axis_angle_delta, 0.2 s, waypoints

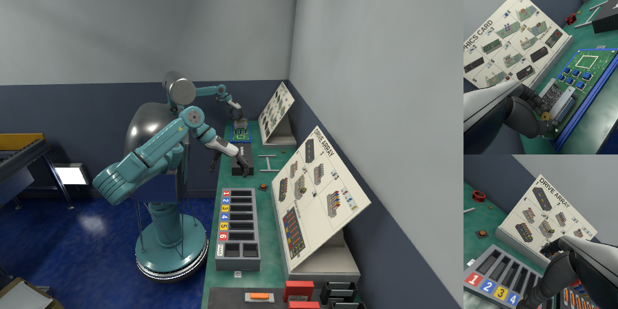R 339 -419 241, 0 0 -100, 94 -35 0, 96, tips 15 -12 123, 21 106 124, 4 106 125. L 523 458 69, -1 0 -100, -91 41 1, 20, tips 15 -29 125, 24 -63 126, 7 -65 125. Base. Camera 255 -1069 701, 13 85 -52, 99 -17 -3

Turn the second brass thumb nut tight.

right position: 0.1 0.0 0.0; rotation: 0.99 0.08 -0.10 0.2; thumb: 0.0 0.0 0.0; index: 0.0 0.0 0.0
left position: 0.0 0.0 0.0; rotation: -0.01 -0.02 1.00 26.0; gripper: 2.4; thumb: 0.0 0.2 0.0; index: 0.0 -0.1 0.0; middle: 0.0 -0.2 0.0
base: 0.0 -0.1 0.0
